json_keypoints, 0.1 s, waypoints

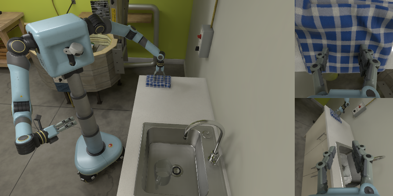R 474 -208 1243, -19 95 -25, 55 32 77, 41. L 195 681 922, 7 -11 -99, -74 -67 2, 70. Camera 1243 -340 2031, -56 47 -68, 65 76 -1
{"right": {"points": [496.5, -321.4, 1273.6, 456.9, -217.1, 1220.0, 490.4, -198.0, 1266.7]}, "left": {"points": [186.5, 694.2, 1041.3, 161.5, 650.6, 923.4, 228.4, 711.1, 921.3]}}

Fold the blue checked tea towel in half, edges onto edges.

{"right": {"points": [496.8, -321.8, 1273.9, 457.2, -217.4, 1220.4, 490.7, -198.3, 1267.1]}, "left": {"points": [194.4, 686.5, 1040.7, 169.3, 642.6, 922.9, 236.4, 703.1, 920.7]}}
